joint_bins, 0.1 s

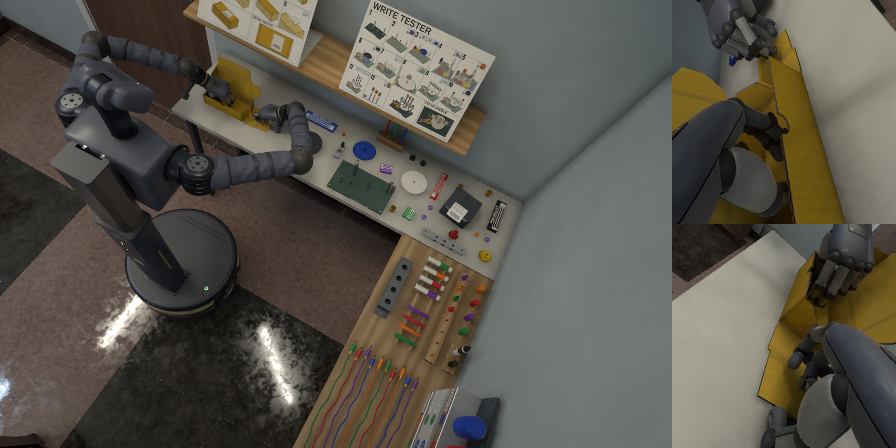R joints 79 48 -100 80 134 -52 -80, 538 -172 804, 0 16 -99, 1 99 16, 26, tips 16 18 106, 16 75 108, 6 44 75, -10 41 66, -21 39 59. L joints 83 35 -103 98 78 -32 -17, 549 34 819, 27 1 -96, -18 98 -4, 23, tips 15 -28 124, 23 -65 125, 7 -65 125, -10 -41 66, -21 -39 60. Torso joints 630. Base. Camera -424 -790 2324, 42 9 -90, 44 -89 12

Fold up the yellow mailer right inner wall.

128 127 128 128 128 129 129 68 128 128 128 128 128 128 128 128 128 128 128 128 128 128 128 128 128 128 128 128 128 128 92 128 128 128 128 128 128 128 128 128 128 128 128 128 128 128 128 128 128 128
